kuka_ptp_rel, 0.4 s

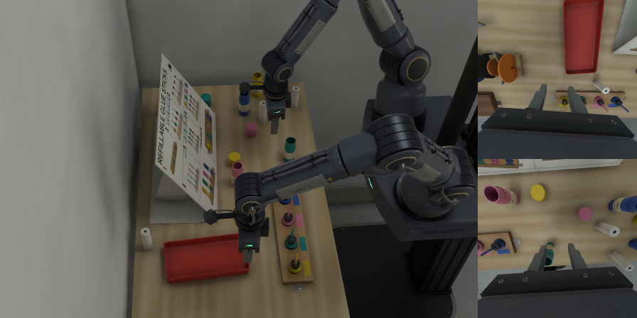R joints -17 34 -10 110 -21 41 25, 429 -154 129, 0 1 -100, 0 -100 -1, 42. L joints 4 37 -5 80 -19 61 -3, 542 299 182, 0 0 -100, -8 -100 0, 42. Torso joints 556. Base. Camera 636 1059 1430, -6 -64 -77, -100 7 1

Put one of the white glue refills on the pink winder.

R: PTP_REL {A1 12.17, A2 -2.61, A3 -2.17, A4 -1.99, A5 0.65, A6 -0.51, A7 -10.84}
